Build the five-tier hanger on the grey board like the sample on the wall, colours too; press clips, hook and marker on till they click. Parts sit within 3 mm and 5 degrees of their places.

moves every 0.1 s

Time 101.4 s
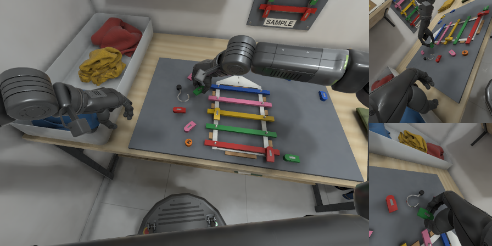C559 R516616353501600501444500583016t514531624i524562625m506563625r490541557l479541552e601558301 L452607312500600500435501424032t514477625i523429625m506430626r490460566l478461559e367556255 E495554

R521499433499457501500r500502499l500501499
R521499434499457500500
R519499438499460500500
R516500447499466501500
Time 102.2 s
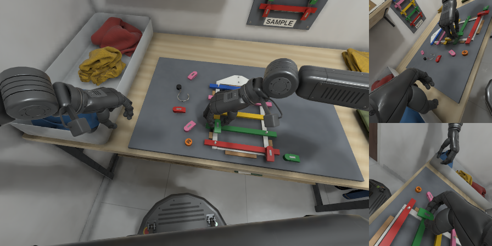C559 R527617316500600500401500515016t514531624i524562625m506563625r490543556l478542551e620557282 L452607312500600500435500424032t514477625i523429625m506430626r490460566l478461559e367556255 E495554

R500505500
hold
hold
Rt503518494
hold
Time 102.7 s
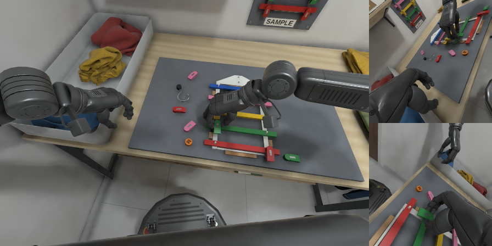C559 R527619316500600500401500515016t514531624i524562625m506563625r490543556l478542551e620558282 L452607312500600500435500424032t514477625i523429625m506430626r490460566l478461559e367556255 E495554

hold
R499499500
hold
hold
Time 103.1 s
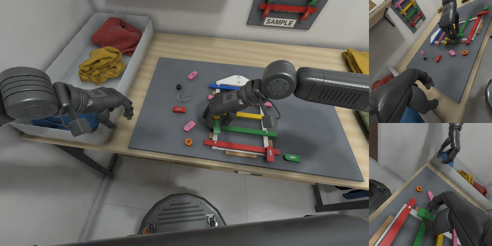C559 R527619316500600500401500515016t514532624i524562625m506563625r490543556l478542551e620558283 L452607312500600500435500424032t514477625i523429625m506430626r490460566l478461559e367556255 E495554

hold
R501501499502503500500
R501503499503506501500
R501505498502505501500e503498496
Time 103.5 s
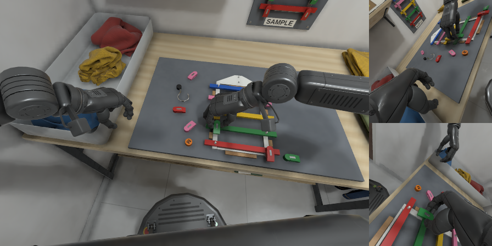C559 R527620316499600502402499520016t514532624i524562625m506563625r490543556l478542551e621558282 L452607312500600500435500424032t514477625i523429625m506430626r490460566l478461559e367556255 E495554

R500505498501502500500
R500505499
hold
R500502500
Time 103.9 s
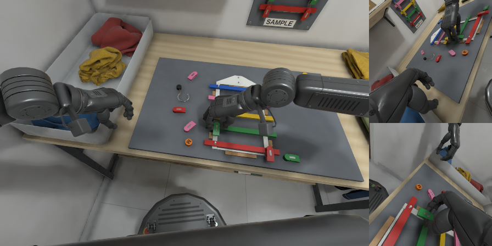C559 R527622316500600503402499520016t514532624i524562625m506563625r490543556l478542551e621558282 L452607312500600500435500424032t514477625i523429625m506430626r490460566l478461559e367556255 E495554

hold
hold
hold
R500498499t501509498i499495499m500496499
Rt500501500i500499500m500499500
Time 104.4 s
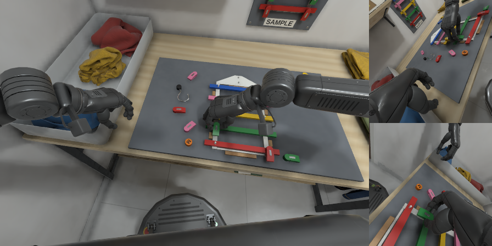C559 R527622316500600503402499520017t514531624i524562626m506563625r490543556l478542551e621558282 L452607312500600500435500424032t514477625i523429625m506430626r490460566l478461559e367556255 E495554

R500498500t500499500i500501500m500501500
Rt500499500i500502500m500502500
Rt500498500i500502500m500502500
R500499499t500498500i500503500m500503500
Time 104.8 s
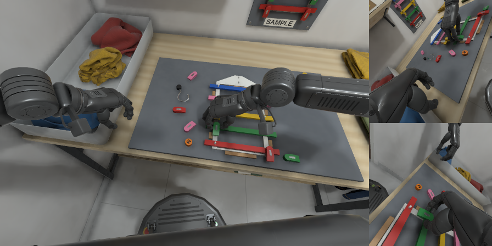C559 R527622316500600503402499520021t514529625i524564626m506565626r490543556l478542551e621558282 L452607312500600500435500424032t514477625i523429625m506430626r490460566l478461559e367556255 E495554

Rt501494500i500506500m500506500r500500503l500499503
Rm500505500r500499504
Rr500498507l501498506
hold
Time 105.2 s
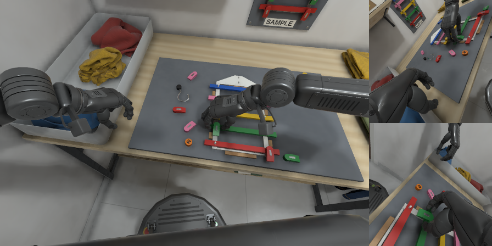C559 R527622316500600503402499520032t515523625i524570626m506570626r490541561l479540556e621558282 L452607312500600500435500424032t514477625i523429625m506430626r490460566l478461559e367556255 E495554

Rr500500503l500500503
R500497500r500500502l500500502
R500493500r500500502l500500502
R498490501
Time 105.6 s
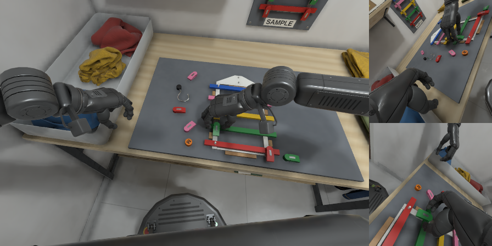C559 R527620316500600503402499520032t515523625i524570626m506570626r490541565l478539559e621558282 L452607312500600500435500424032t514477625i523429625m506430626r490460566l478461559e367556255 E495554

R495489502
R490491505499500500500r500499501
R485495508498501500500
R486500508498500500500
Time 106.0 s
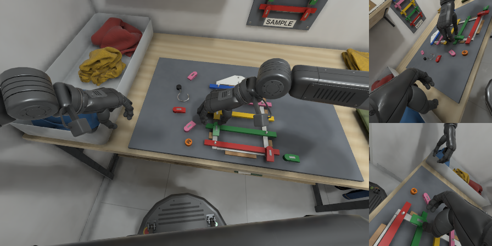C559 R522618319500600501402499521032t515523625i524570626m506570626r490540566l479539559e618557285 L452607312500600500435500424032t514477625i523429625m506430626r490460566l478461559e367556255 E495554

R491504505
R496507501499500500500
R499510499
R500512499
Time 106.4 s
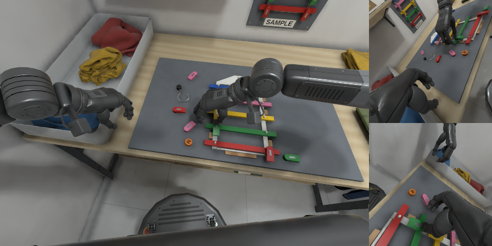C559 R520619320500600500402500521033t515522625i524570626m506570626r490540566l479539559e616558288 L452607312500600500435501424032t514477625i523429625m506430626r490460566l478461559e367556255 E495554

R501515499
R502516499t500502500
R502516499
Rt500503500
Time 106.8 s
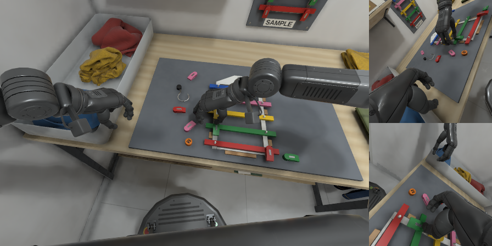C559 R520620321501600500402501521034t515521624i524570626m506570626r490540566l479539559e615558290 L452607312500600501435501424032t514477625i523429625m506430626r490460566l478461559e367556256 E495554

hold
Rt500504501
R502513499
R502505499t500505501
R503495499500501502500
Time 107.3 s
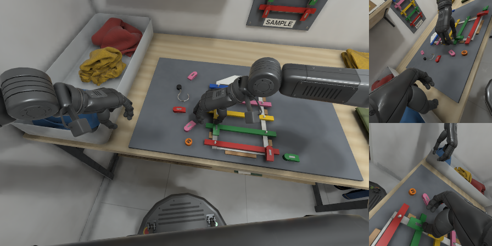C559 R521620320502600499402502521033t515523625i524570626m506570626r490540566l479539559e615558290 L452607312500600500435501424032t514477625i523429625m506430626r490460566l478461559e367556256 E495554

R508491501500505502500
R516488504501512502500t500501500 L501499500
R531489508501524501500t500498500 L504499499500497500500
R544490512501534501500 L510500499499492501500
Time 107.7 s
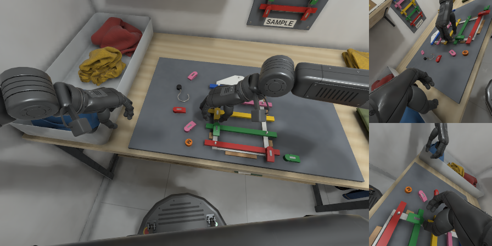C559 R527616321500600500407500537030t515526625i524570626m506570626r490540566l479539559e620557283 L453607312500600500436500423032t514477625i523429625m506430626r490460566l478461559e368556255 E495554

R556493515501543500500 L520502500499483501500
R561497517500547500500 L530504503500475500500
R563499518500549500500 L540505505501467500500
R563500518500550500500 L546506506501461500500e558515572
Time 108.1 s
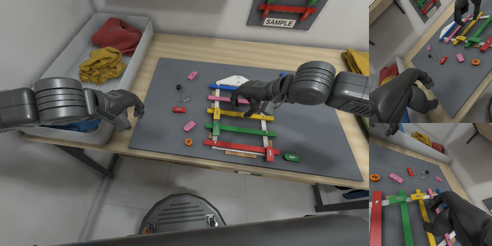C559 R551614328500600500447500585031t515524625i524570626m506570626r490540566l479539559e630556266 L463609313500600499463499407032t514477625i523429625m506430626r490460566l478461559e377560272 E495554

R563500519500550500500 L550506506501457500500e577515575
R563500519500550500500 L551507506500456500500e590514566
R563499518500550499500 L552507505499455500500e597502555
R563499518500550499500 L552507505500455501500e597486543
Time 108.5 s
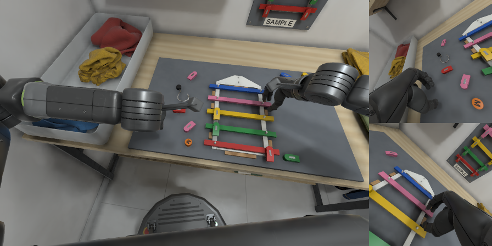C559 R576615336499600500514500599031t515524625i524570626m506570626r490540566l479539559e632555259 L483612315501600499522499402032t514477625i523429625m506430626r490460566l478461559e410565298 E495554

R563499518500550499500 L548506504500458501500e589476529
R562499518500550499500e495498515 L542506503501463501500e577479516
R560498518500549499500 L530509502501473500500e553492506
R561497518499550499500 L519512501500482500500
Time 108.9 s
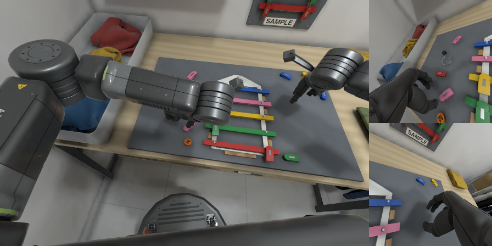C559 R601614343499600501574500567031t515524625i524570626m506570626r490540566l479539559e630554262 L500615317499600500567501426032t514477625i523429625m506430626r490460566l478461559e440557306 E495554

R561498518499550499500 L508510500500491499500
R559499518499549499500 L502505500
R556499517500546499500 L499502500
R551500515500541500500
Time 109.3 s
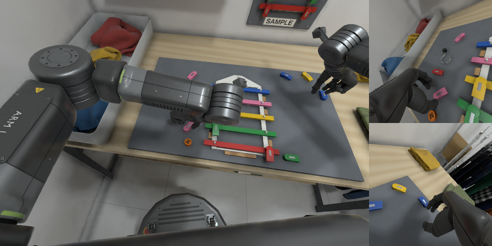C559 R627614350500600500600500506031t515524625i524570626m506570626r490540566l479539559e625556273 L503618317500600500573500431032t514477625i523429625m506430626r490460566l478461559e444560305 E495554

R537506510500530500500
R523511506500520500500
R509508503500510499500
R501502501
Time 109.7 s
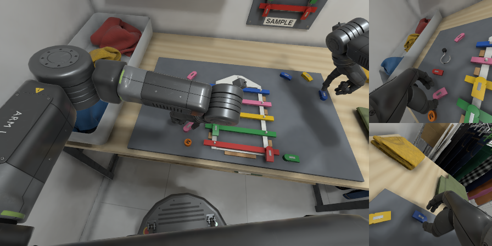C559 R638618353500600500597500474031t515524625i524570626m506570626r490540566l479539559e620558281 L503618317500600500573500431032t514477625i523429625m506430626r490460566l478461559e444560305 E495554

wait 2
R499499499
hold
L499499499
R498498499 L498499499
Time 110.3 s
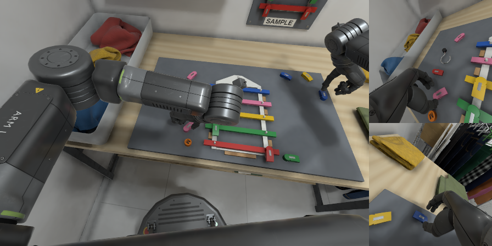C559 R638618353500600500597500474031t515524625i524570626m506570626r490540566l479539559e620558281 L503618317500600500573500431032t514477625i523429625m506430626r490460566l478461559e444560305 E495554

L497499499
hold
hold
hold
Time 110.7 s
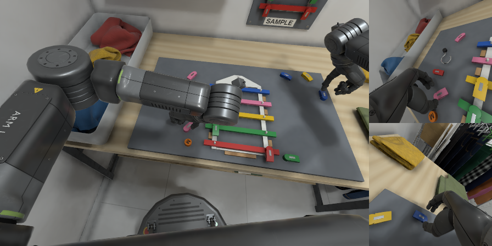C559 R638618353500600500597500474031t515524625i524570626m506570626r490540566l479539559e620558281 L502618317500600500573500431032t514477625i523429625m506430626r490460566l478461559e443560305 E495554

L499505498
L499511497500501500500
L499516498
L499517499t501495500i500503500m500504500e501515498
